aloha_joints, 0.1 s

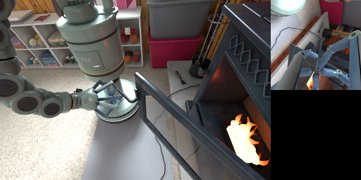R joints -20 27 22 18 16 25 -123, 299 171 658, -55 61 -58, 20 76 61, 9, tips 0 0 192, 15 -5 133, 9 13 133, -9 13 133, -15 -5 133. Torso joints 36. Camera 644 325 1130, -63 -13 -77, -9 99 -10
[-0.341, 0.465, 0.385, 0.319, 0.271, 0.438, -2.139, 0.05, 0.000, 0.000, 0.192, 0.015, -0.005, 0.133, 0.009, 0.013, 0.133, -0.009, 0.013, 0.133, -0.015, -0.005, 0.133, 0.036]

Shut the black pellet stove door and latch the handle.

[-0.374, 0.472, 0.403, 0.352, 0.333, 0.416, -2.187, 0.05, 0.000, 0.000, 0.192, 0.015, -0.005, 0.133, 0.009, 0.013, 0.133, -0.009, 0.013, 0.133, -0.015, -0.005, 0.133, 0.036]
